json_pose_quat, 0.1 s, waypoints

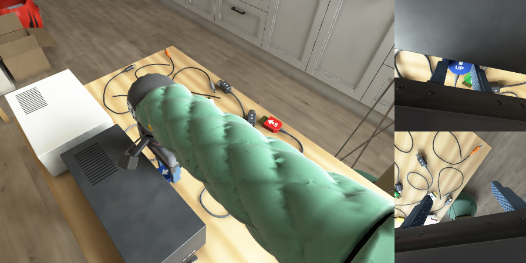R 847 -172 275, 0 0 -100, 0 -100 0, 110. L 792 283 56, -1 0 -100, 70 -71 -1, 39. Camera 693 594 556, 7 -65 -76, -100 -9 -2
{"right": {"position": [0.847, -0.172, 0.275], "rotation": [0.001, 1.000, 0.000, -0.001], "gripper": 0.110}, "left": {"position": [0.792, 0.283, 0.056], "rotation": [0.001, -0.925, -0.379, 0.006], "gripper": 0.039}}

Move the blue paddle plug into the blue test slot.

{"right": {"position": [0.846, -0.172, 0.276]}, "left": {"position": [0.801, 0.292, 0.056], "rotation": [0.002, -0.923, -0.384, 0.000], "gripper": 0.029}}
